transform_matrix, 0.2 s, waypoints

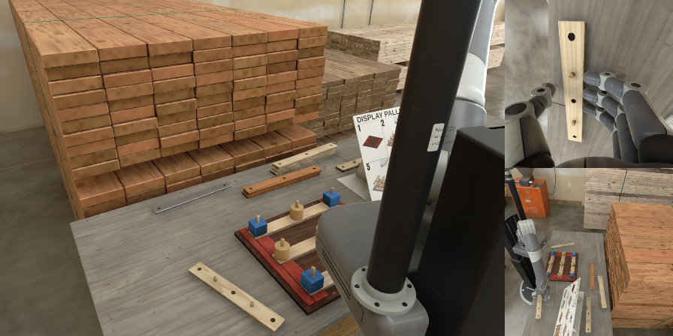R 365 -326 31, -15 -8 -99, 86 47 -16, 48, tips 0 -72 176, 30 0 169, 0 -1 168, -30 -1 168. Base. Camera -392 428 701, 85 -20 -48, -23 -97 0
matrix: -0.481 0.865 -0.145 0.365 0.877 0.475 -0.075 -0.326 0.004 -0.164 -0.986 0.031; gripper: 0.048; thumb: 0.000 -0.072 0.176; index: 0.030 0.000 0.169; middle: 0.000 -0.001 0.168; ring: -0.030 -0.001 0.168
base: 0.000 0.000 0.000

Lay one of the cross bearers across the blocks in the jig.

matrix: -0.482 0.865 -0.142 0.365 0.876 0.475 -0.078 -0.326 0.000 -0.162 -0.987 0.013; gripper: 0.045; index: 0.030 -0.004 0.167; middle: 0.000 -0.003 0.168; ring: -0.030 -0.003 0.167
